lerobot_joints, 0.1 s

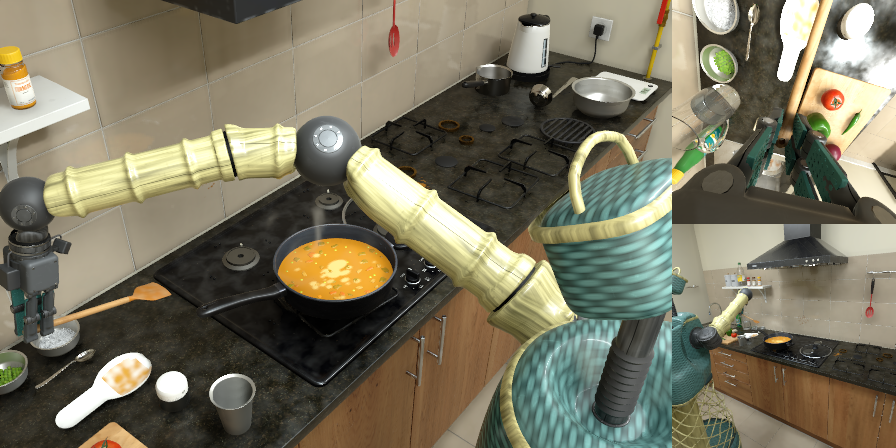R joints 118 13 55 59 -44 -72 -38, 959 -3 278, 9 22 -97, -95 32 -1, 15. Torso joints 630. Base. Camera 162 608 1098, 29 -76 -58, -94 -35 -1
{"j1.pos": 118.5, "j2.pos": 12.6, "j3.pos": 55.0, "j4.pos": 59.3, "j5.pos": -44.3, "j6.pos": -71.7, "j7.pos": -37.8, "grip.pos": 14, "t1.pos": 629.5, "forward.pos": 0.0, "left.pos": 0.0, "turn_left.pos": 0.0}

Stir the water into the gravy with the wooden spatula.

{"j1.pos": 124.1, "j2.pos": 21.7, "j3.pos": 53.5, "j4.pos": 70.6, "j5.pos": -39.6, "j6.pos": -65.4, "j7.pos": -39.2, "grip.pos": 0, "t1.pos": 628.8, "forward.pos": 0.0, "left.pos": -0.1, "turn_left.pos": 0.0}
